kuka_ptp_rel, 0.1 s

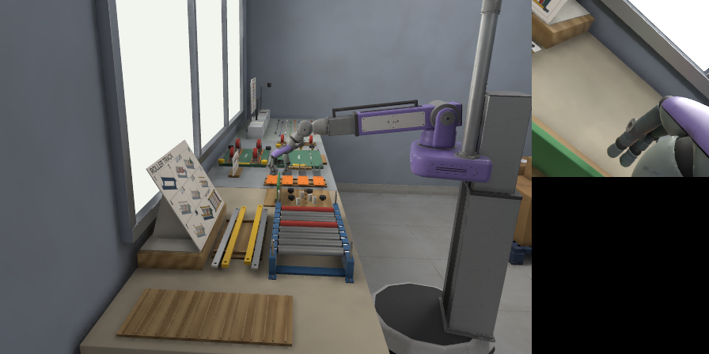R joints -11 83 91 3 -45 -4, 711 152 125, 0 0 -100, 97 25 0, 24, tips 15 28 122, 24 67 123, 6 67 123, -9 32 79, -18 32 71. Torso joints 700. Base. Camera 240 1822 633, 29 -91 -29, -95 -31 1

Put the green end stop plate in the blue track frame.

PTP_REL {A1 -0.05, A2 -0.64, A3 0.7, A4 -0.23, A5 0.61, A6 0.40}
GRIP(24.6)
